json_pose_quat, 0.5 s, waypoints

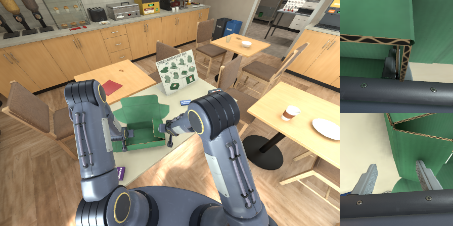R 501 108 108, 47 33 -82, -28 94 21, 64. L 480 366 18, 52 16 -84, -29 96 0, 2. Base. Camera 48 12 781, 66 10 -75, 15 -99 0
{"right": {"position": [0.501, 0.108, 0.108], "rotation": [0.263, -0.109, 0.948, 0.142], "gripper": 0.064}, "left": {"position": [0.480, 0.366, 0.018], "rotation": [0.280, -0.141, 0.949, 0.041], "gripper": 0.002}, "base": [0.000, 0.000, 0.000]}

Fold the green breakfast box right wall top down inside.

{"right": {"position": [0.532, 0.139, 0.044], "rotation": [0.263, -0.136, 0.954, 0.052]}, "left": {"position": [0.480, 0.366, 0.008], "rotation": [0.275, -0.137, 0.951, 0.038], "gripper": 0.000}}
